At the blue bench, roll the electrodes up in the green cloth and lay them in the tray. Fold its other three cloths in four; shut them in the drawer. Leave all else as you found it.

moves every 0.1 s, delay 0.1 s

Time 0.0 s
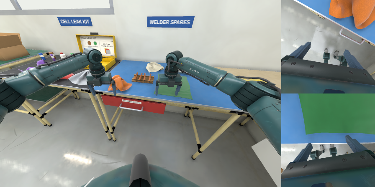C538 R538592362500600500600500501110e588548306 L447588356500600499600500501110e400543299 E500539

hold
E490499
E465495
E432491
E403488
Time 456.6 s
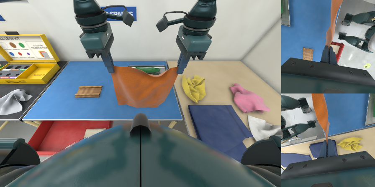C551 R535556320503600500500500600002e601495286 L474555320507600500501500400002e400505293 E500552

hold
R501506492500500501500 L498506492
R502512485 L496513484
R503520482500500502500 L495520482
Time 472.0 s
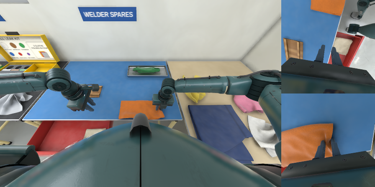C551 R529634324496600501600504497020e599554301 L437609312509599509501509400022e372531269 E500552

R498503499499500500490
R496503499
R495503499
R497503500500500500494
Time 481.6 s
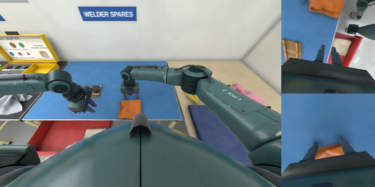C551 R483633345500600500600500500070e548558311 L439610310509599509501509400022e373531270 E500552

R500500492 L530513477501500499500
R500500491 L532514479502501499514
R500500491 L534514483504501498500
R500500491 L537515485506500498507
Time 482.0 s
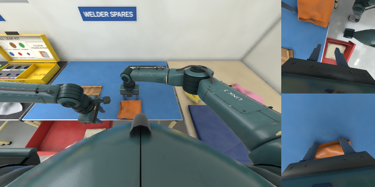C551 R483633342500600500600500500070e549558311 L452615301510599511500511401050e378533279 E500552

R500500491 L537516488507500498500e532518537
R500501491 L535516490507500498506
R500500491 L531515495509501497500
R500500490e505497500 L527514500512501497505
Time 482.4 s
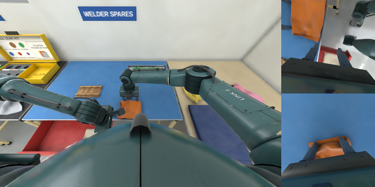C551 R483633338500600501600500500070e551558312 L467622295512597521500521402063e391541294 E500552

R500500491e504497500 L522513503514501497500
R500500492e503498500 L519512504514501496505
R500501494 L516510504515501496500
R500500496 L512509504516502497504
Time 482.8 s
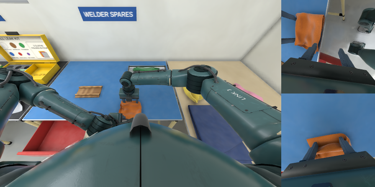C551 R483634334500600501600500500070e552557312 L478628296518589541501542409073e403556300 E500552

R500500498 L508508504516502497500
R500500499 L505507505515502497504e503524492
L503505505514502497500e496525487
L502504505512502497500e493522485
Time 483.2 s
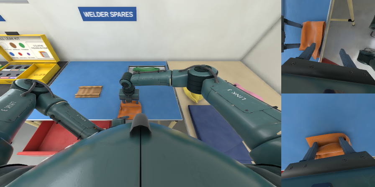C551 R483634333500600501600500500070e553558312 L481632298523577559500561421081e405567298 E500552

L501502504509501498500e494517487
L500501503507501499500e496512490
L500501501
hold
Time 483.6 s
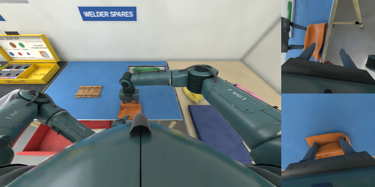C551 R483633333500600500600500500070e553557312 L482632300525569568500571429081e403572293 E500552

hold
R500498502
R500497504
R500497507
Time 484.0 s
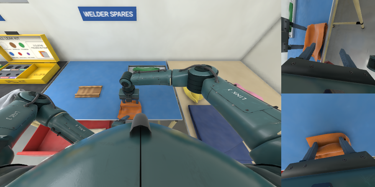C551 R483633334500600500600500500070e553557312 L482632300526568568500571429081e403572293 E500552

R500498510
R500499512
R500500512
R500500511
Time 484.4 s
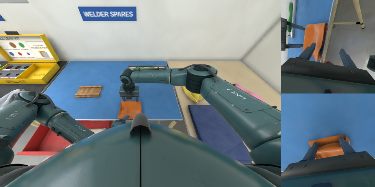C551 R483632338500600500600500500070e552557312 L482632300526568568500571429081e403572293 E500552

R500500512
R500500513
R500501513
R500502509
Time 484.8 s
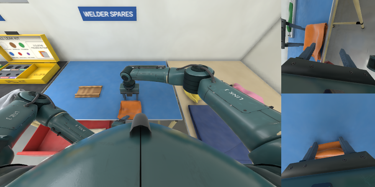C551 R483632343500600500600500500070e549557312 L482632300526568568500571429081e403572293 E500552

R500503506
R500504503
R500504501
R500503500
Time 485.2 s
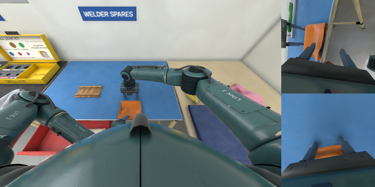C551 R483634345500600500600500500070e547558311 L482632300526568568500571429081e403572293 E500552

hold
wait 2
R500500499
R500500496
R500500494
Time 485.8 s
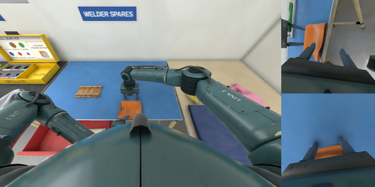C551 R483634345500600500600500500070e547558311 L482632300526568568500571429081e403572293 E500552

R500500492
R500500491e505496501
R500500491
R500500491
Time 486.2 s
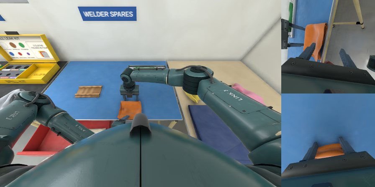C551 R483634341500600501600500500070e549558311 L482632300526568568500571429081e403572293 E500552

R500500491
R500500492
R500500494
R500500495
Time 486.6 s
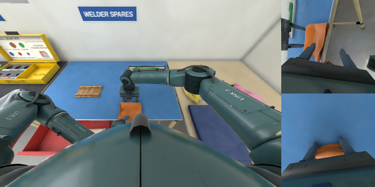C551 R483634338500600501600500500070e551558312 L482633300526568568500571429081e403572293 E500552

R500500496
hold
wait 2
R500500499
R500500497
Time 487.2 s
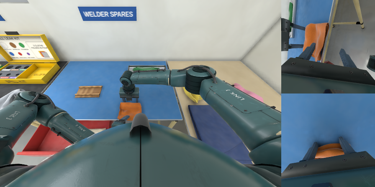C551 R483634337500600500600500500070e551558312 L482633300526568568500571429081e403572293 E500552

R500500495
R500500494
R500500494
R500500494
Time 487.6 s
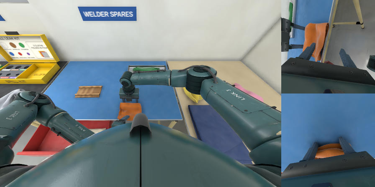C551 R483634335500600501600500500070e552558312 L482632300526568568500571429081e403572293 E500552

R500500494
R500500494
R500500496
R500500498
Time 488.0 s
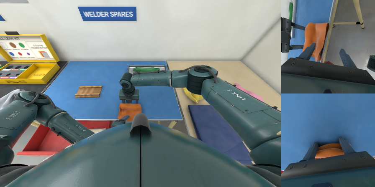C551 R483634332500600500600500500070e553558312 L482632300526568568500571429081e403572293 E500552

R500500499
hold
hold
hold
R500499509
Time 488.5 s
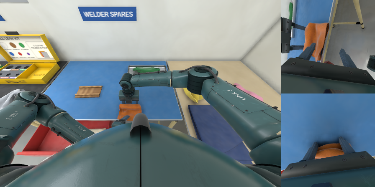C551 R483634332500600500600500500070e553558312 L482632300526568568500571429081e403572293 E500552

R500498519500500501496
R500494526
R502489528500500500494
R507480524500499500500e500486503
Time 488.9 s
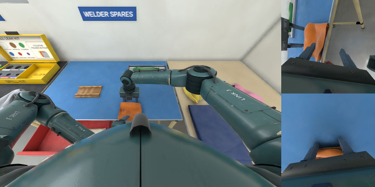C551 R483633338499600500600501500066e551558312 L482633300526568568500571429081e403572293 E500552

R513473517500497501497
R520473507500493503500
R525478499500489504497
R530481495499487505500
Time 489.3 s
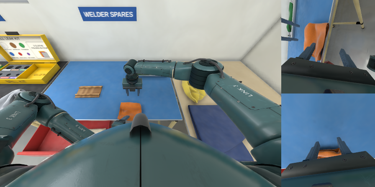C551 R488623346497600500600503506057e556552313 L482633300526568568500571429081e403572293 E500552

R533483492499486505497
R534485491499486506500
R532488490499486505500e541493491
R527492490500486505500e536493490 L500498501498499501500
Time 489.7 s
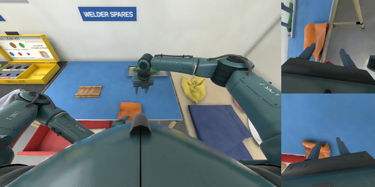C551 R502616343489599498596511525051e575549312 L482633300526568568500571429081e403572293 E500552

R523495491502487505496e532497489 L500497502494499502494
R521496492504487506500 L500495503491498502500
R520496492505487506500 L500493503489498503494
R520496492505487506500 L500492503487498503500
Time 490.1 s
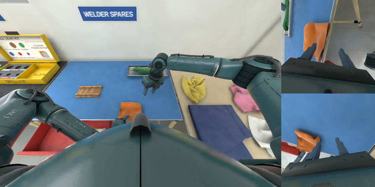C551 R513613339482598498588517545047e590547307 L482631300523574563500565424075e403569295 E500552

R519497492504488505500 L500493503487498503496
R518497491504488505500 L500494504487497504500
R517497490504487506496 L500495504487498504496
R516497490505487506500 L501495504487498504500
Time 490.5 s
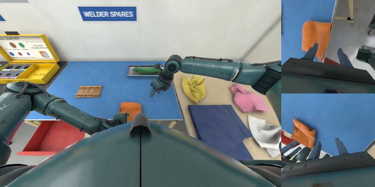C551 R522611335472596501574521564046e604548298 L482628302516587547500547412062e403562299 E500552

R515498490505487506500 L500496505487498505496
R513498489505487506500 L500496505487499505500
R511499489504488506500 L500496505488499505497
R509499490504489505500 L500496506488499505500
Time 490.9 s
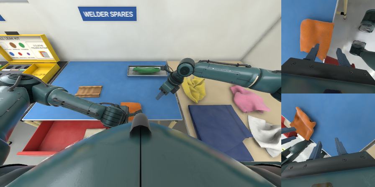C551 R528610330463593501559522578043e613549290 L482626304509595530500530405054e405556302 E500552

R507499491504490504497 L501496506487499505497
R505499493503492503500 L501497506488498504500
R503500495502495503500 L501497505490498503500
R502500497501497501500 L500498504493499503500
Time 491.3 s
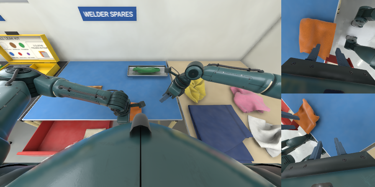C551 R530610327458591501546521586040e617549286 L482625306503599512500512401051e408553304 E500552

R501500499500499500500 L500499503495500502500e505493504
hold
hold
hold
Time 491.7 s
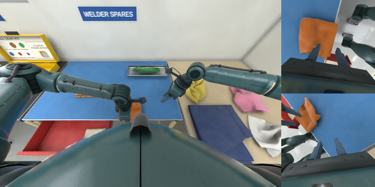C551 R531610326457590500545521587040e617549285 L482624307500600506501506400051e409551305 E500552

L502502501
L504504502501500501503
L506507502502500501500
L507508502503500500504
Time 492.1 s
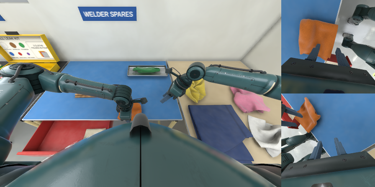C551 R531610326457590500545521587040e617549285 L483625308500600507500507400054e410552305 E500552

L506509502503500499500
L503510501502500500500
L501511500502500500500
L501511500
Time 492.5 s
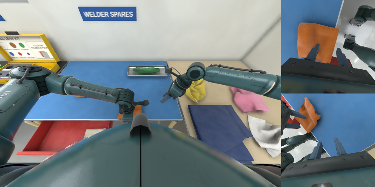C551 R531610326457590500545521587040e617549285 L485630309500599511500511401056e413555306 E500552

L501511500501500500500
L501510500501500500500
L501507500501500500500
L500505500
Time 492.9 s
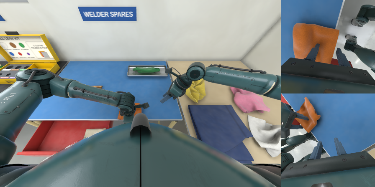C551 R531610326457590500545521587040e617549285 L486634308500599512500512401056e414557306 E500552

hold
hold
hold
hold
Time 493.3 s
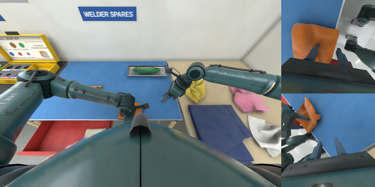C551 R531610326457590500545521587040e617549285 L486635309500599513500513401056e414558306 E500552

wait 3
L500502500
L500503501500500500493
L500503502
L500502502499500500493
L500502502
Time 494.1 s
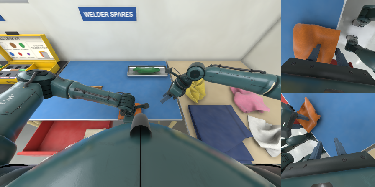C551 R531610326457590500545521587040e617549285 L486635310500599514501514401045e414558306 E500552

L500502502498500500495
L500502502497500500500
L500502500494500500500
L499501501492500500500
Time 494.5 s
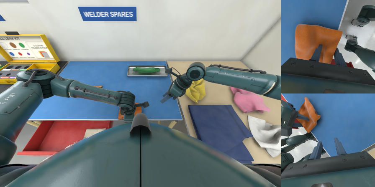C551 R531610326457590500545521587040e617549285 L486634311500599511501511401039e414557306 E500552

L499501500491500500500
L500502500494500500500
L500502501497500500493
hold
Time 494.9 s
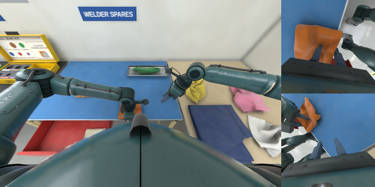C551 R531610326457590500545521587040e617549285 L486634311500600502501502400038e414557306 E500552

L500503502499500500490
L499503502
L499503502500500500495
L500503503
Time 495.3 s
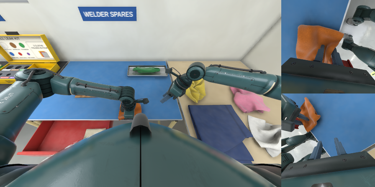C551 R531610326457590500545521587040e617549285 L486634312500600502501502400022e414557306 E500552

L500503502
hold
L499503502
hold
hold
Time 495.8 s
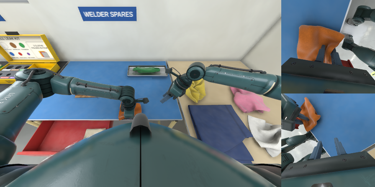C551 R531610326457590500545521587040e617549286 L486634312500600502501502400021e414557306 E500552

hold
L500503503501500500493
L500503505501500501490
L499503506501500501500
L499503505501500500494
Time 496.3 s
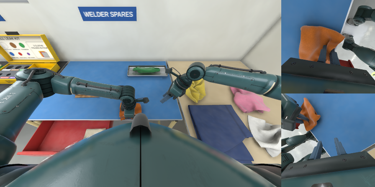C551 R531610326457590500545521587040e617549286 L486634313500600503501503400012e414557306 E500552

L499503505
L499503505501500500500
hold
hold
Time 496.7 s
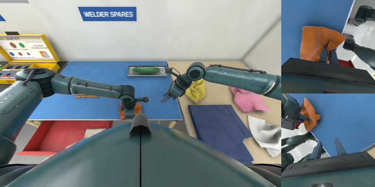C551 R531610326457590500545521587040e617549286 L486634314500600504500504400009e414557306 E500552

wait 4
L499500503501500500500
L499497503502500499500
L500492502503500498500
L500488501504500498500
L500487500504500498500
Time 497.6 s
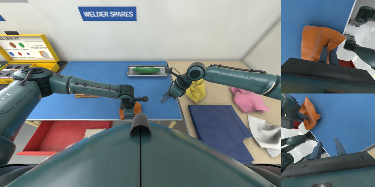C551 R531610326457590500545521587040e617549285 L485632315501600506501506400009e413556306 E500552

L500487500504500498500
L500488501503500499500
L500490501503500499500
L500492500502500499500
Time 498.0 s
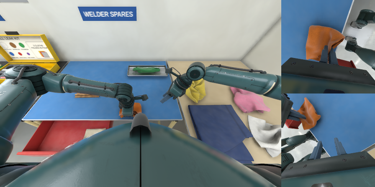C551 R531610326457590500545521587040e617549285 L485627315504599512501512401005e411553305 E500552

L500495500
L500498500
L500499500
hold
